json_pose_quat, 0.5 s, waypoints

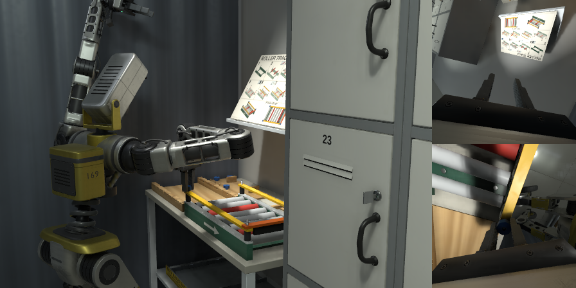R 281 -178 109, 0 0 -100, -100 -10 0, 27. L 312 44 757, 40 -87 -28, 88 45 -13, 41. Camera -964 -1358 551, 76 63 -16, 64 -77 -1
{"right": {"position": [0.281, -0.178, 0.109], "rotation": [0.001, 0.741, -0.671, 0.001], "gripper": 0.027}, "left": {"position": [0.312, 0.044, 0.757], "rotation": [0.482, 0.384, 0.703, -0.355], "gripper": 0.041}}

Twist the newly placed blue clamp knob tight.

{"right": {"position": [0.281, -0.178, 0.111], "rotation": [0.001, 0.733, -0.680, 0.001], "gripper": 0.038}, "left": {"rotation": [0.481, 0.385, 0.703, -0.356]}}
